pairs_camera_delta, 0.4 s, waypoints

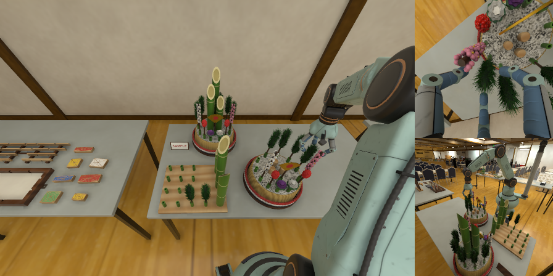R 464 45 681, 11 73 67, -49 -55 68, 64, tips 0 -40 146, 35 20 146, -34 20 146. Base. Camera 817, 0 -68 -73

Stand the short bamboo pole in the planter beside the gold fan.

position x=-4 y=-43 z=-44 grip=+1 thumb thumb_x=+0 thumb_y=+0 thumb_z=+0 index index_x=+0 index_y=+0 index_z=+0 middle middle_x=+0 middle_y=+0 middle_z=+0
